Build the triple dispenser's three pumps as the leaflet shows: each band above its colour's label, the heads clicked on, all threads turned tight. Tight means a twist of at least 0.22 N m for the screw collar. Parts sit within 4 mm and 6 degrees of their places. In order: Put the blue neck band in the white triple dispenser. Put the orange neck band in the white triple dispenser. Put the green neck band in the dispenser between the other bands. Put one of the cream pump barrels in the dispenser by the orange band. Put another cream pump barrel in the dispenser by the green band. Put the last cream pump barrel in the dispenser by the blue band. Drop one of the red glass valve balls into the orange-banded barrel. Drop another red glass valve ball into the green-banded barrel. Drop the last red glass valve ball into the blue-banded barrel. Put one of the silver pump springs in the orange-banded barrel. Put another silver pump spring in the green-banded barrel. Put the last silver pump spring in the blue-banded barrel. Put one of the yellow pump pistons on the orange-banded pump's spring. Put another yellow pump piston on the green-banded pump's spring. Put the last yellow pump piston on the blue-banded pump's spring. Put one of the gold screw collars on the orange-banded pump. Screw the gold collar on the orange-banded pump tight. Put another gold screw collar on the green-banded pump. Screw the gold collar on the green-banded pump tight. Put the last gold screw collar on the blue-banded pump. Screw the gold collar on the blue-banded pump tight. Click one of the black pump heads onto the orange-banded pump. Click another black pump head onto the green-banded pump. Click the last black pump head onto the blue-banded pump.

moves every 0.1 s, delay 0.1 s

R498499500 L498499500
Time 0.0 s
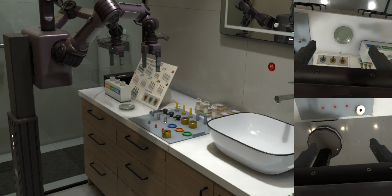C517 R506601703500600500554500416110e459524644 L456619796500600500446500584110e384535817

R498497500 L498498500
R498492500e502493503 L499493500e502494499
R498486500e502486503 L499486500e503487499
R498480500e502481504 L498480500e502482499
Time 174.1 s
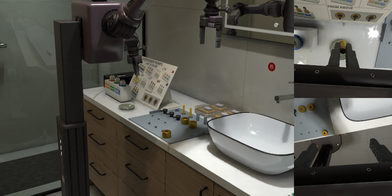C517 R571565665500600500543500410110e517488612 L482636822515598509551500414011e402544816

L467496542
L466496542
L466495542
L466495542
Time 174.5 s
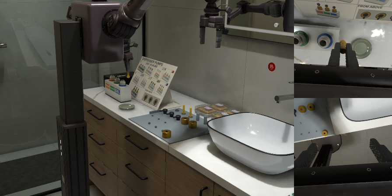C517 R572565665500600500543500410110e517488612 L470634840515598509551500414011e393541813

L467497542
L467499542
L467500542
L466502542
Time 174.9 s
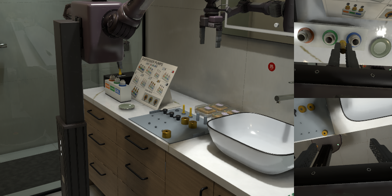C517 R571565665500600500543500410110e518488612 L453634862515598509551500414011e389539811

L467505540
L470507538
L477506529
L484504519
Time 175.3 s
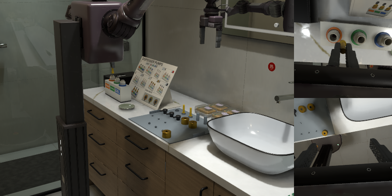C517 R571565665500600500543500410110e518488612 L442637877515598509551499414011e392540812

L491502508
L497499501
hold
hold
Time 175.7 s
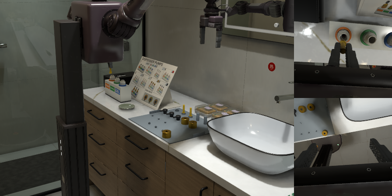C517 R571565665500600500543500410110e517489612 L439638881515598509551500414011e395542813

hold
hold
L500499498
L501499497
hold
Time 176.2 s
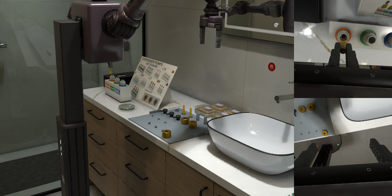C517 R571565665500600500543500410110e518488612 L439638881515598509551500414011e395542813

hold
hold
L504503501
L508507504
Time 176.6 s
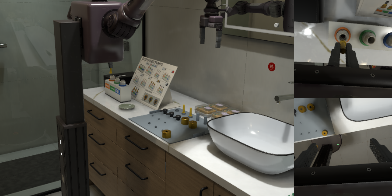C517 R571565665500600500543500410110e518488612 L439638881515598509551500414011e395542814

L506509503
L502510500
L500511499
L499512498
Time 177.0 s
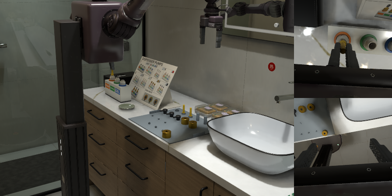C517 R572565665500600500543500410110e517488612 L442643882515598509551500414011e399544815

L499512498
L500511499
L501506499
hold
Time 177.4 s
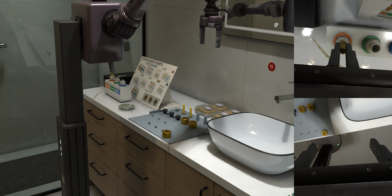C517 R571565665500600500543500410110e517488612 L441647883515598509551500414011e400546816

hold
hold
L500502499
L499501498500500500513
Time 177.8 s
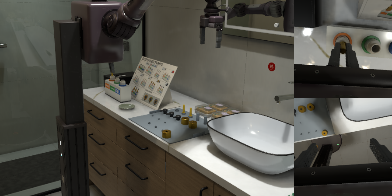C517 R571565665500600500543500410110e518488612 L442647882515598509551500414011e401546816

L499500498
hold
hold
hold
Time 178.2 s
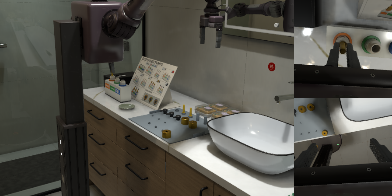C517 R571565665500600500543500410110e517488612 L442647882515598509551500414024e400546815

hold
L500496498
L500487499
L500478498500500500506
